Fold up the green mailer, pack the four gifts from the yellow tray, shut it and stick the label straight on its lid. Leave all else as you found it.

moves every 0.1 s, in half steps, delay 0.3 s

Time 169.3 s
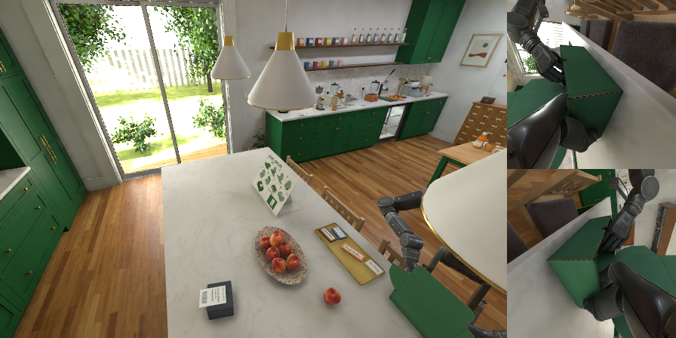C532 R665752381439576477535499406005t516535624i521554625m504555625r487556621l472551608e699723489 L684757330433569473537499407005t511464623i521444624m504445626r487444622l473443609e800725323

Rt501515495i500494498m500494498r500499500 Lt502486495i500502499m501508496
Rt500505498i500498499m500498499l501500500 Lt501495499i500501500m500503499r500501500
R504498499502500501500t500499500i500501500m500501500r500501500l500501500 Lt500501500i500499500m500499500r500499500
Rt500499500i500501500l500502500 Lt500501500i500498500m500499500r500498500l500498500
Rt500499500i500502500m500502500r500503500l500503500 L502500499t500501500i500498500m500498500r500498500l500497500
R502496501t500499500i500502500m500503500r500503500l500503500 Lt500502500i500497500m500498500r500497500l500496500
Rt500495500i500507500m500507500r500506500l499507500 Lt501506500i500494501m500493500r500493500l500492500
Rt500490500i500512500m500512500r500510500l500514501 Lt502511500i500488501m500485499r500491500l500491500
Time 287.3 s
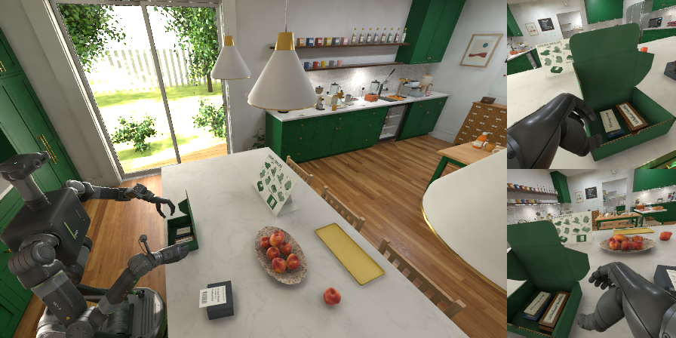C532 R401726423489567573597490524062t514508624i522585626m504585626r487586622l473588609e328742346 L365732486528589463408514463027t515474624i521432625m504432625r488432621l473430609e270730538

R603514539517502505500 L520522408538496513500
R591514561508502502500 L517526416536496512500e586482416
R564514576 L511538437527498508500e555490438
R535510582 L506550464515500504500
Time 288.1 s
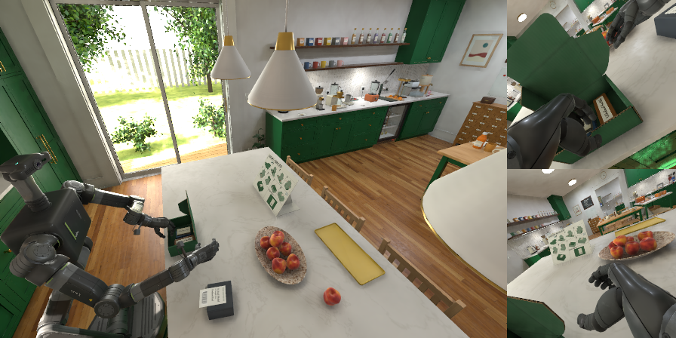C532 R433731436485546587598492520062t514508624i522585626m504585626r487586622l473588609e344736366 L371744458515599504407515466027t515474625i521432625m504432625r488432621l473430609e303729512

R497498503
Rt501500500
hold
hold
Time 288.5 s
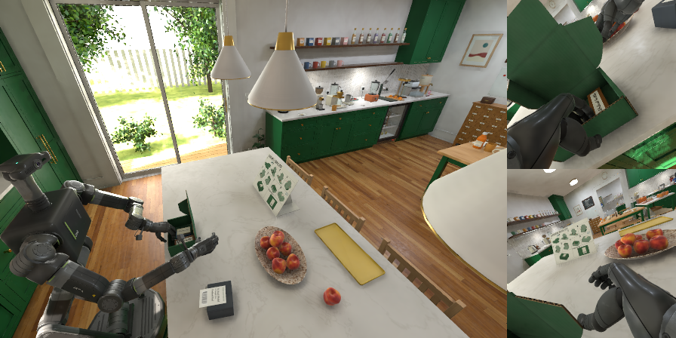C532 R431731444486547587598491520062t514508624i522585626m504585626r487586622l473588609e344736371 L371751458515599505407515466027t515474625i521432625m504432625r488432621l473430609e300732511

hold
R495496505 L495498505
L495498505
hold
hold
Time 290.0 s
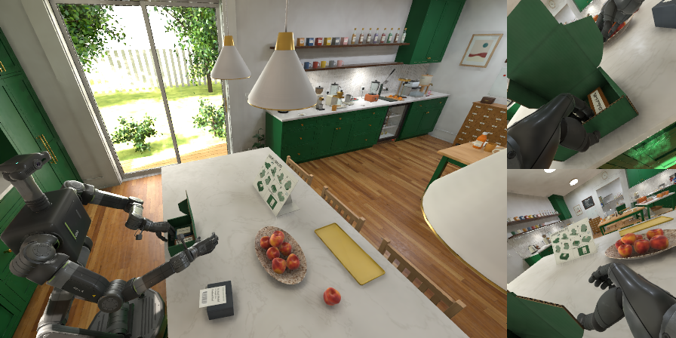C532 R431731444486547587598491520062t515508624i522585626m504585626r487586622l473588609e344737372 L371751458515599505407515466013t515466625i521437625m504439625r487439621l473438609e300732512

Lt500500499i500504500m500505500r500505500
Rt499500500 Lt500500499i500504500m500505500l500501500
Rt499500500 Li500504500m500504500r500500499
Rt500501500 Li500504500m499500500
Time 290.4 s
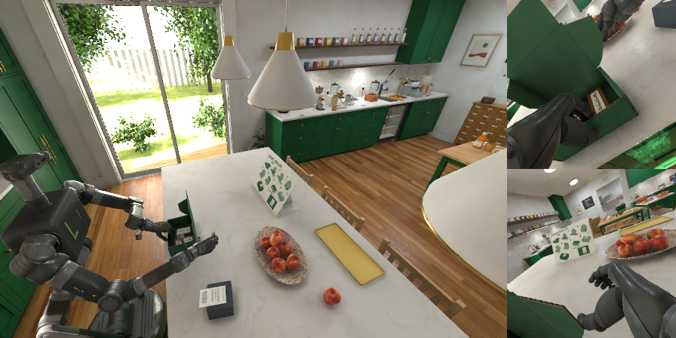C532 R431731444486547587598491520062t515508624i522585626m504585626r487586622l473588609e344737372 L371751458515599505407515466004t515462625i521442625m504444625r487445622l472444610e300732512

Lt500499500m500501500r500501500l500501499
Rt501500500 Lt501492498i500502499m500503499r500501500l500502499
Lt501485495i499505497m500505497
Lt502481493i499507497m500506497r501503499
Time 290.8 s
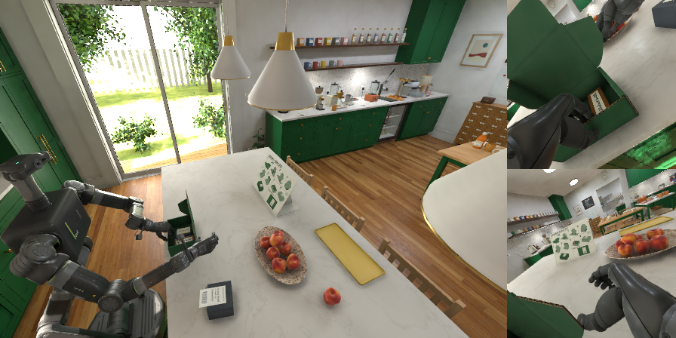C532 R431731444486547587598491520062t514508624i522585626m504585626r487586622l473588609e344737371 L371751459515599505407515467001t515463624i521446625m504447626r487446621l472445610e300732512

Li499507497
Li500508497m501506497
Ll501502500
hold
Li499507497
R495498503 L498502501
R491498502 L499510502
R490498499 L499516502
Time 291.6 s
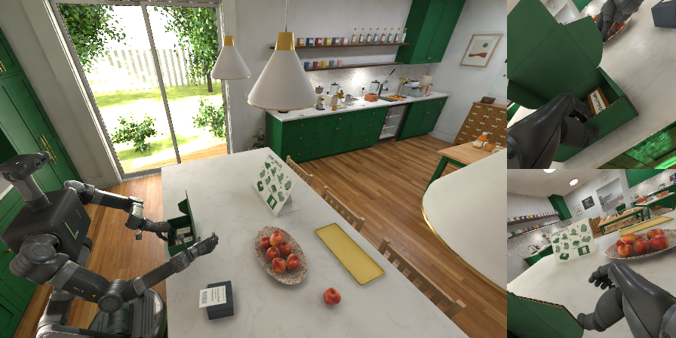C532 R431731444486547587598491520062t515508624i522585626m504585626r487586622l473588609e344737371 L371751459515599505407515467000t515461624i522448625m504448625r488447622l472446610e300732512

R490498499 L501524502
R487498496 L501526502
R477498494t500499500
R465498490 L501524502
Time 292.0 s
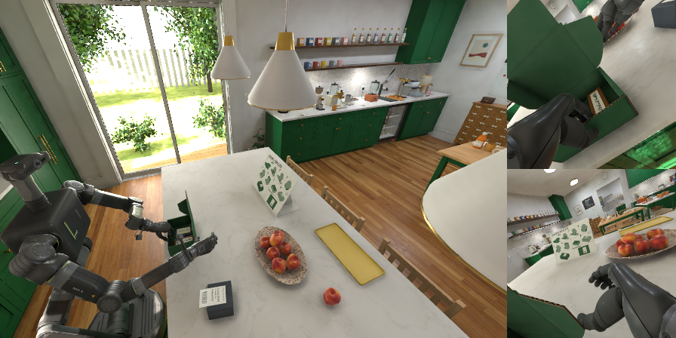C532 R430731444486547587597491520062t515509624i522585626m504585626r487586622l473588609e343737371 L371752458515599504407516467000t515461624i521448624m504448625r488447622l472446610e299732512

R456500494500498500500
R451490503500496500500t500498500
R448476515
R453464526499496502500t501495500
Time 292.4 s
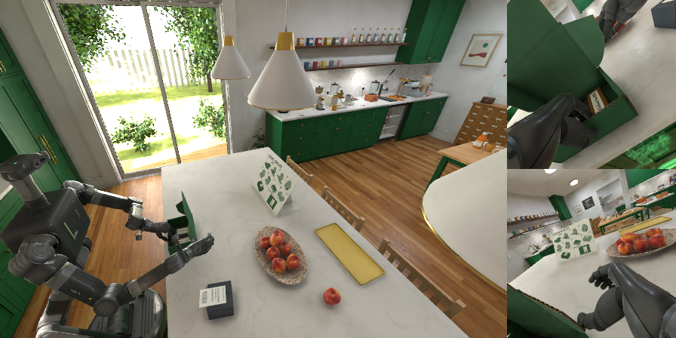C532 R424731443486547587598491520061t515510625i522585626m504585626r487586622l473588609e341739369 L371752458516599504407516467000t514461624i521448624m504448625r488447622l472446610e299733512

R456462538499496502500
R469470535t504493500
R485482525t505492500
Rt505494500
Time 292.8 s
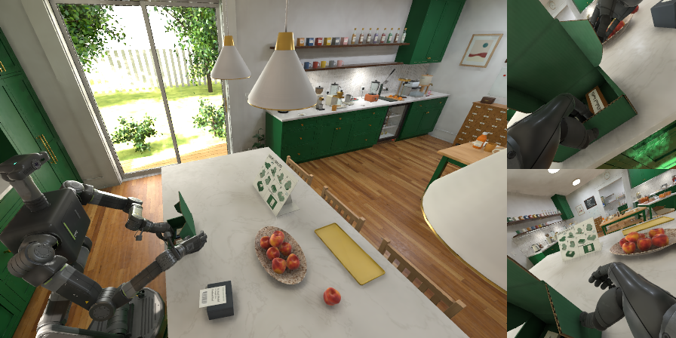C532 R415727445484547587597491522058t512512624i522585626m504585626r487586622l473588609e337743367 L371752458515599504407516467000t514461624i521448624m504448625r488448622l472446610e299733511

R500498506500498500500t505496500
hold
hold
Rt503499500
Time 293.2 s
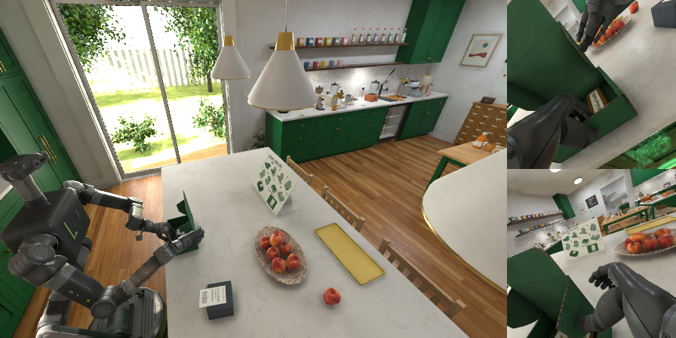C532 R412724448483547587597492523064t514506624i522585626m504585626r487586622l473588609e337743368 L371752458516599504407516467000t514461624i521448624m504448625r488447622l472446610e299733511

R499498504t500503500i499499499m500496499r500497500l500496500
R490492512t499506500i499497499m500495499r500495500l500495500
R481486522t499506500i500496500m500495500l500495500
R481484530500498500500t500506500i500495500m500495500r500495500l499495500e496502522
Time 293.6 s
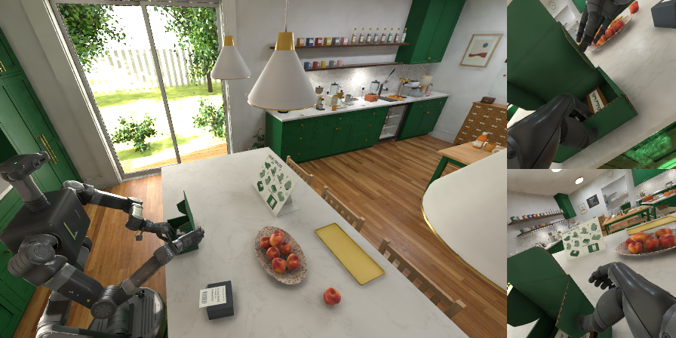C532 R412724448483547586597491524065t516505624i522585626m504585626r487586622l473588609e337742368 L371752458516599504407516467000t514461624i521448624m504448625r488447622l472446610e299733511

R485482531t502505500i500495500m500495500r500495500l499495500
R492480529500498500500t502505500i500495500m500495500r500495500l500495500
R494480528t502504500i500495500m500495500r500495500l500495500
R500482523t501504500i500495500m500495500r500495500l500495500
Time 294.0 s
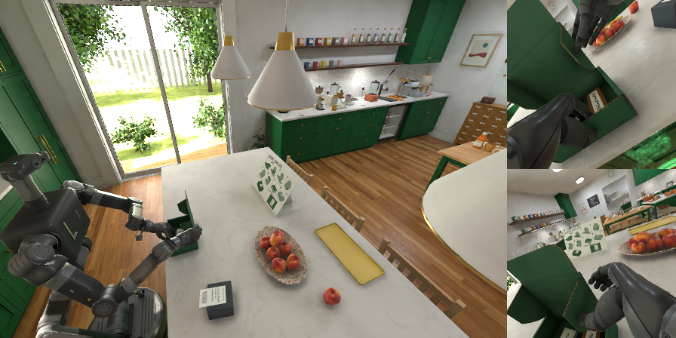C532 R409721452482547586596491525052t513512624i521580625m504579625r487580622l473581609e337743370 L371752458516599504407516467000t514461624i521448624m504448625r488447622l472446610e299733511

R502482521500498500500t501504500i500495500m500495500r500495500l500495500
R508482517t502505500i500495500m501500500r500494500l500495500
R513480514t503507500i500497500m500499500l500497500
R514480508
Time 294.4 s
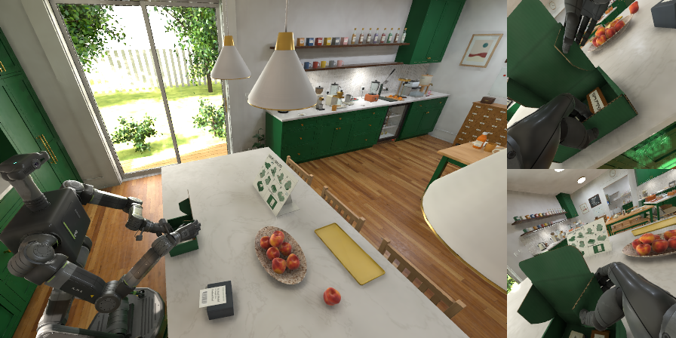C532 R408718456481547586596491526044t513516624i521575625m504573625r487575622l472575609e338742374 L371752458516599504407516467000t514461624i521448624m504448625r488447622l472446610e299732511

R513482504t502508499i500497499m500497499r500496500l500497500
R510488501500498500500i500496499m500496499
R509496498i500495499r500496500l500497500
R509498496t501506499i500495499l500498500
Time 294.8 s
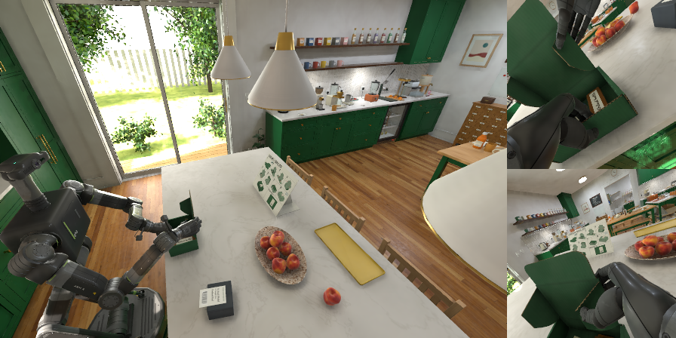C532 R410714458480547586596491527037t514520624i521571625m504571625r487569622l473571609e341739376 L371752458516599504407516467000t514461624i521448624m504448625r488447622l472446610e299732511

R508500494t500507499i500495499m500498500l500498500
R505502495t500508499m500498500r500498500
Rt500508499i500495499m500497500
Rt500509499i500494499m500497500r500498500l500498500
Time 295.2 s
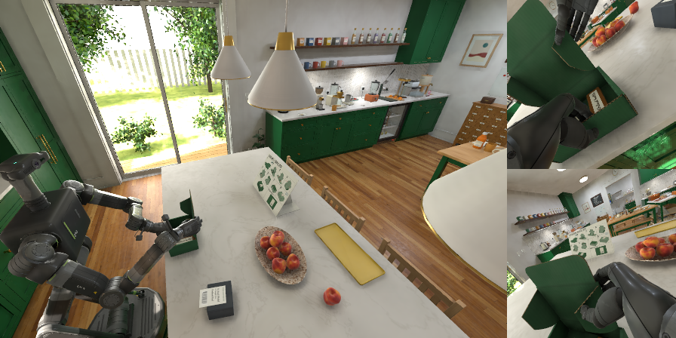C532 R411713458480547586596491528030t515523624i521568625m504568624r487565622l473567609e342738376 L371752458516599504407516467000t514461624i521448624m504448625r488447622l472446610e299732511

Rt500509498i500492499m500497500r500497499
Rt501510498i500492499m500496500l500497500
Rt501511497i499491498m500496499r500497500l500497500
Rt501511497i499491498m500496499r500497500l500497500
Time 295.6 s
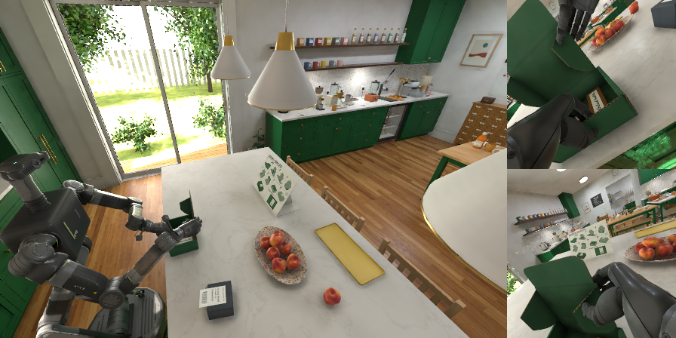C532 R411713457480547586596491528023t514528623i521566624m504565624r487563622l473565609e342738375 L371752458516599504407516467000t514461624i521448624m504448625r488447622l472446610e299732511

Rt501512497i499491498m500495499r500497500l500497500
Rt501511497i500491497m500495499r500497500
Rt501512497i500491497m500495499l500498500
Rt500512496i500490497m501495499r500497500l500497500
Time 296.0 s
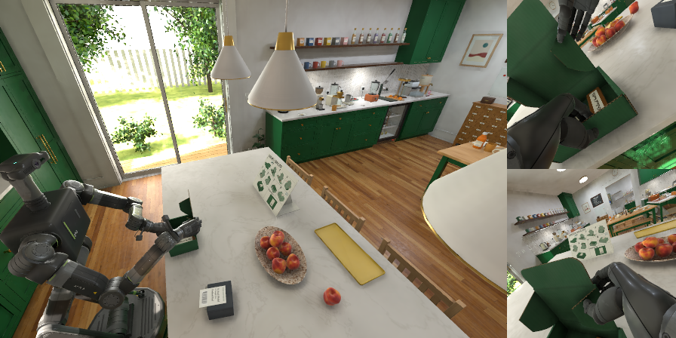C532 R411713457480547586596491527013t514534622i521561624m504561624r487560622l473562609e342738375 L371752458516599504407516467000t514461624i521448624m504448625r488447622l472446610e299732511

Rt500512496
Rt500513496i499491498m500495499r500497500l500497500
Rt501514495i499490497
Rt501516494i499489496m500494498r500497500l500498500 L502500501500500500500
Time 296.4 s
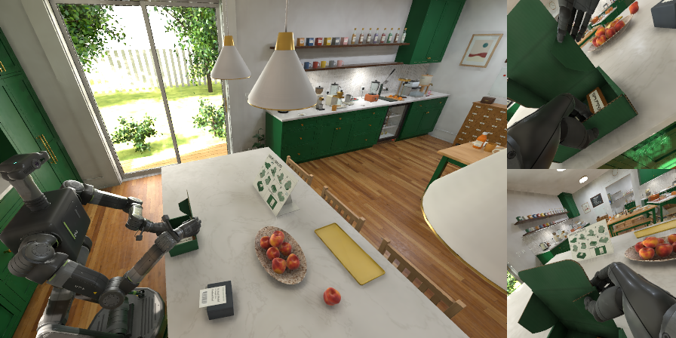C532 R411713458480547586596491527004t515538622i521557623m504557623r487557622l473559609e342738375 L371752458516599504407516467000t514461624i521448624m504448625r488447622l472446610e299732511

Rt501518493i499487495m501493497r501495498l500497500
Rt501519492i499487495m501493497r501495498
Rt501521491i499486494m500493497r501495498
Rt501522490i500485494m500492497l500499500
Rt502524490l500499500 L500498500500500500500
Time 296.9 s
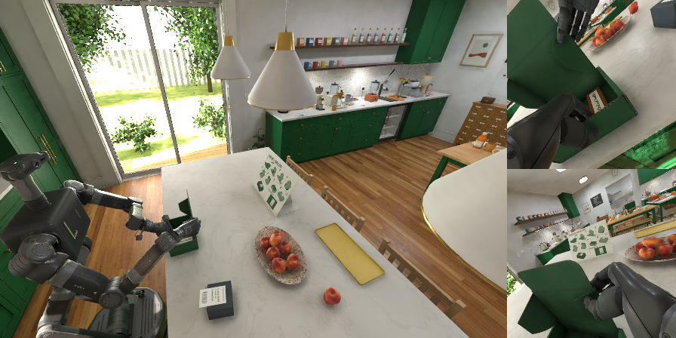C532 R412713458480547586596491527001t515539622i521555624m504555624r487555622l473556609e342738375 L371752458515599504407516467000t514461624i521448624m504448625r488447622l472446610e299732511

Rt502525489i500484494m501491497
Rt502527488i498484493m500491496l500498500
hold
Rt501529486i497483492m500490495r501495498 L498498499500500500500
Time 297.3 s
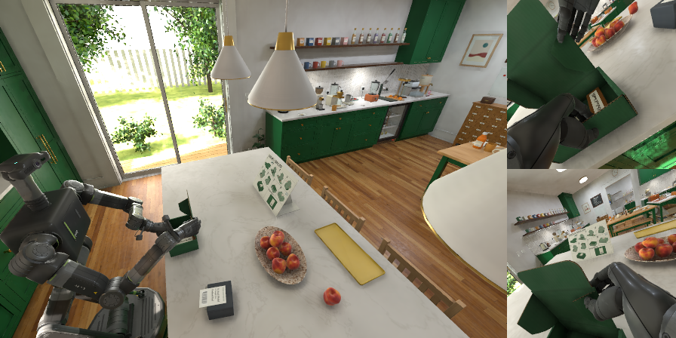C532 R412713457480547586596491527001t514539623i522554624m504554624r488554622l473554609e343738375 L371752458515599504407516467000t514461624i521448624m504448625r488447622l472446610e299732511

hold
Rt502530484i497482491
Rt502532483
hold
R495498503500500500500t501534482i493482491m502489495r500495497 Lt501490497i500504499m500503499r500501499
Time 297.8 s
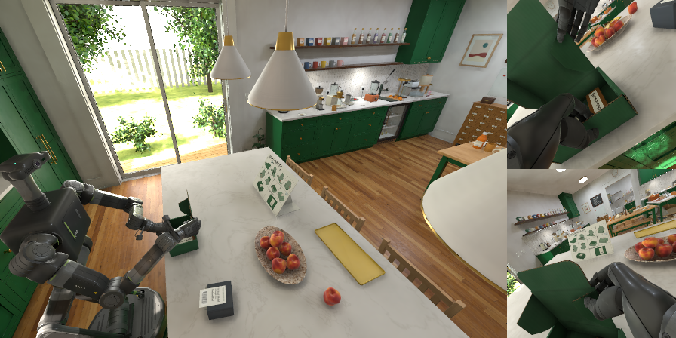C532 R412713457480547586596491527000t515539623i525554625m503553625r488553622l473552609e343738375 L371752458515599504407515468000t514461624i521448625m504448625r488447622l472446610e299732512

Lt500499500i500501500m500501500r500501500l500501500
Ri494481490m501489494 L498498501t500501500i500499500m500499500r500499500l500499500
Lt500502500i500499500m500498500r500498500l500498500
R498500501 Li500498499m500498499r500497500l500498500
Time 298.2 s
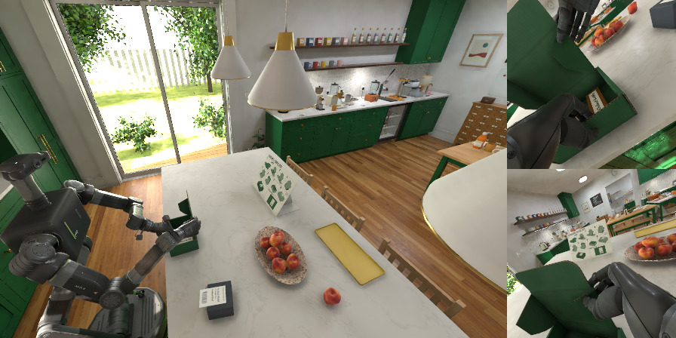C532 R412714457480547586596492527000t516538623i526553625m503553624r488553622l473552609e342738375 L371752458515599504407515468000t514461624i521448625m504448625r488447622l472446610e299732512

Lt500502500i500497500m500497500r500497500l500497500
Lt500508500i500492500m500490500r500491500l500490500
Lt501513500i500486501m500486500r500489499l500486500
Lt501517500i500482501m500486500r500486500l500486500
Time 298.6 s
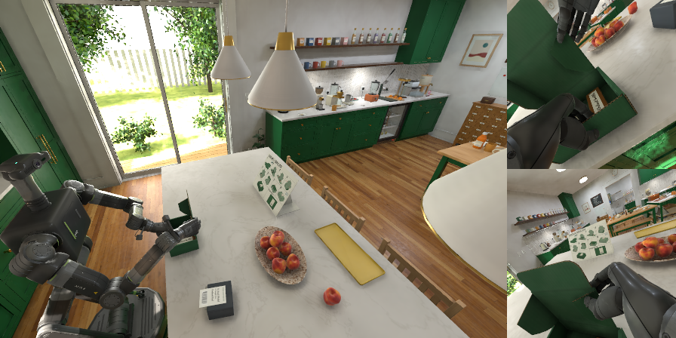C532 R412713457480547586596491528000t514539623i521554625m505554625r487554622l473552609e342738375 L371752458515599504407515468003t514463624i521445625m504446625r488445622l472444610e299732512

Lt501518500i500481500m500484500r500485500l500483500
Lt500519500i500481500m500483500r500481500l499480499
Lt500519500i500482500m500481500r500484501l500482498
Li500487500m500484500r500484500l501488498
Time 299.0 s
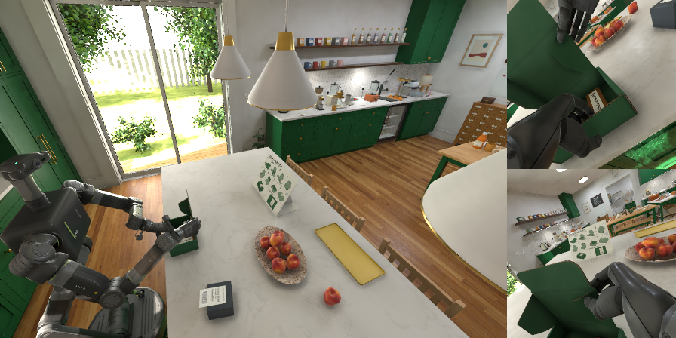C532 R412713457480547586596491528000t514539623i521554625m505554625r487554622l473552609e342738375 L371752458515599504407515467033t515478624i521429626m504431625r488431622l473429610e299732512

Rt502532483m500488493r501494497 Lr500489500
Ll500497499
Li500499500l499498499
R499504502499500504500 L498488501500498500500
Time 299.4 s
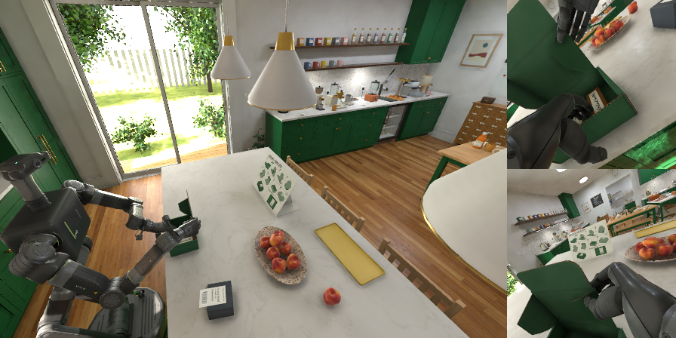C532 R412713457480547586596491528000t514539623i521554625m505554625r487554621l473552609e342738375 L371752458515599504407515467074t515498624i521408626m504409625r488411622l473408608e299732512

R505506504498500508500 L497470503
R509508505495500511500t502532483m503487493 L499446504500498500500
R511514505494500513500 L499426504
R509516505495500511500 L500410506502500499500
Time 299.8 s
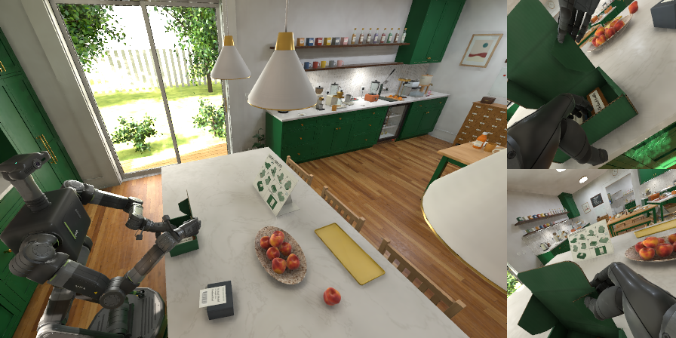C532 R412713458479546586596492528000t514539623i520554625m502554625r487554621l473552609e343738375 L371751458515599504407515467078t515500624i521407626m504407625r488406622l473409608e299732511

R505514504496502507500 L503396513503500497500e540444511
L507388521502500494500e547412532
L509384525502500492500e549384549
L511386526502500492500e540376551
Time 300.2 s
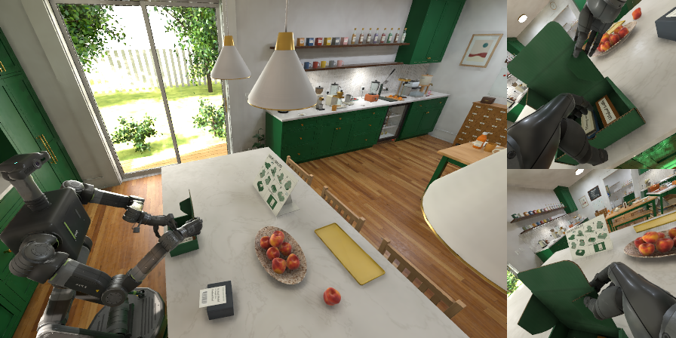C532 R414714458476546585596498528000t515539623i521554625m507554625r487553621l473552609e345735377 L371737459515599505407516467078t515500624i521407626m504407625r488406622l473409608e304728511

L514386525505500491500e530384540
L520386518502500492500e524392525
L532390511502500492500e525392509
R496512501t499532483 L546396500502500494500e523384498
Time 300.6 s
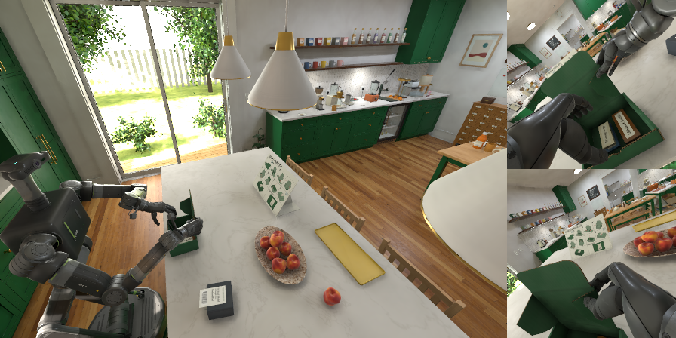C532 R414714458476547585596499527000t515539623i521554625m507554625r487553621l473552609e345735377 L374715464520598506408521467078t515500624i521407626m504407625r488406622l473409608e312709518

L557402489502500494500e519374491
Re498502499 L569408484502500494500e517376478
L580418489e516404465
L591438501501500496500e515442461
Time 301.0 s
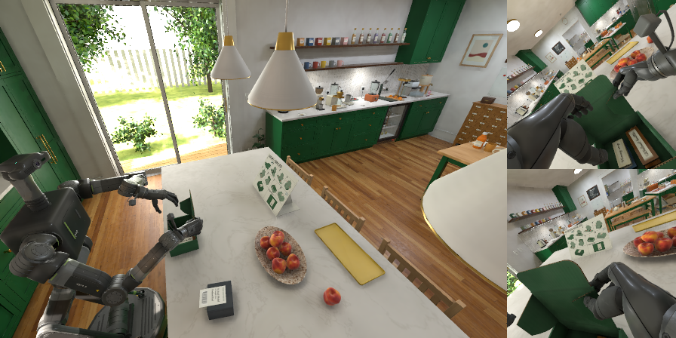C532 R414714458476547585596499527000t515539623i521554625m507554625r487553621l473552609e345735377 L381695465525597508409526467078t515500624i521407626m504407625r488406622l473409608e317688521

L599464517e515472463
L605486532e514490464
Rm498486492 L609496541e515494461
L610498543
